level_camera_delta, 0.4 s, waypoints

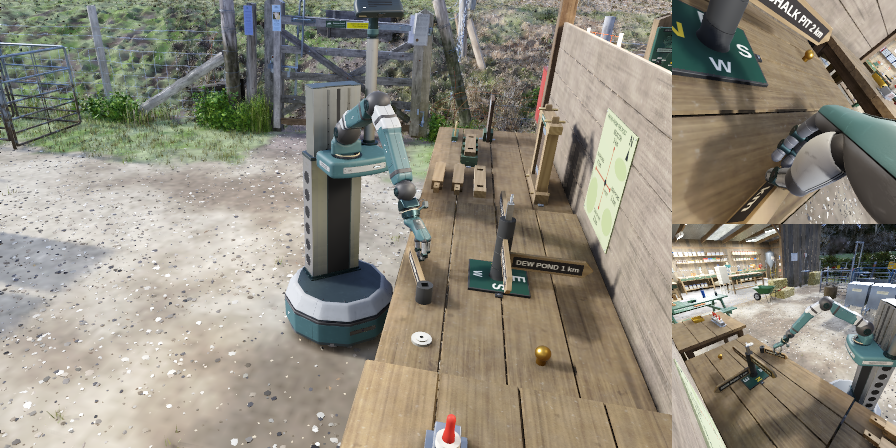R 306 878 1532, 0 100 0, 36 0 -93, 10, tips 16 35 124, 21 59 125, 4 60 125. Base. Camera 931, 0 44 90, 100 -1 0

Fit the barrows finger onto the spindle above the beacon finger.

R435500493501511501501t499499500i500500500m500500500 B500500500
